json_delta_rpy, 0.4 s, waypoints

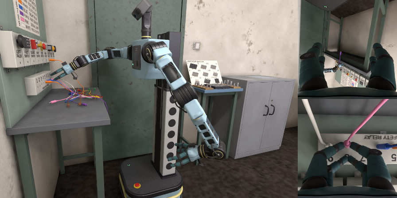R 631 -270 957, 87 2 -49, -3 100 -1, 8, tips 19 -13 130, 19 12 130, -19 6 128, -19 -5 128. L 2 365 605, 64 -67 -39, 68 72 -12, 112, tips 19 66 131, 19 -66 131, -19 -66 131, -19 66 131. Base. Camera 420 1070 1101, -34 -91 -24, -94 34 2

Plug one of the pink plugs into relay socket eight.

{"right": {"position": {"x": 4.3, "y": -0.2, "z": 2.3}, "rotation": {"roll": -0.1, "pitch": -2.9, "yaw": 0.2}, "grip": 0.00, "thumb": {"thumb_x": 0.3, "thumb_y": 14.1, "thumb_z": -6.1}, "index": {"index_x": -1.0, "index_y": -23.0, "index_z": -12.1}, "middle": {"middle_x": 0.0, "middle_y": -15.0, "middle_z": -8.0}, "ring": {"ring_x": 0.0, "ring_y": 14.1, "ring_z": -8.2}}, "left": {"position": {"x": 0.3, "y": 0.1, "z": 0.0}, "thumb": {"thumb_x": 0.0, "thumb_y": 0.1, "thumb_z": 0.0}, "ring": {"ring_x": 0.0, "ring_y": 0.1, "ring_z": 0.0}}, "base": {"forward": 0.1, "left": 0.0, "turn_left": 0.0}}
